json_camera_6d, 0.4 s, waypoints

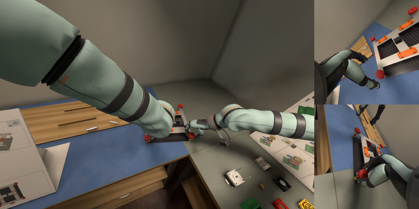R 165 143 497, -5 75 66, -83 -40 40, 26, tips 13 19 105, 21 58 105, 5 58 105. L -39 105 439, -4 75 66, 47 60 -65, 71, tips 12 1 104, 20 -82 106, 6 -84 105. Base. Head -12 30. Camera 483, 4 -75 -66
{"right": {"position": [0.165, 0.143, 0.497], "rotation": [-0.562, 0.529, -0.636, -0.826, -0.401, 0.396], "gripper": 0.026, "thumb": [0.013, 0.019, 0.105], "index": [0.021, 0.058, 0.105], "middle": [0.005, 0.058, 0.105]}, "left": {"position": [-0.039, 0.105, 0.439], "rotation": [0.882, -0.286, 0.374, 0.469, 0.599, -0.649], "gripper": 0.071, "thumb": [0.012, 0.001, 0.104], "index": [0.020, -0.082, 0.106], "middle": [0.006, -0.084, 0.105]}, "base": [0.000, 0.000, 0.000], "head": [-0.211, 0.523]}

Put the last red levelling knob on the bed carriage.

{"right": {"position": [0.165, 0.142, 0.496], "rotation": [-0.562, 0.529, -0.636, -0.826, -0.401, 0.397], "gripper": 0.035, "thumb": [0.014, 0.014, 0.105], "index": [0.020, 0.064, 0.105], "middle": [0.005, 0.064, 0.105]}, "left": {"position": [-0.041, 0.132, 0.462], "rotation": [0.882, -0.285, 0.375, 0.469, 0.599, -0.649], "gripper": 0.042, "thumb": [0.012, -0.012, 0.104], "index": [0.020, -0.067, 0.106], "middle": [0.006, -0.068, 0.105]}, "base": [0.000, 0.000, 0.000], "head": [-0.211, 0.523]}
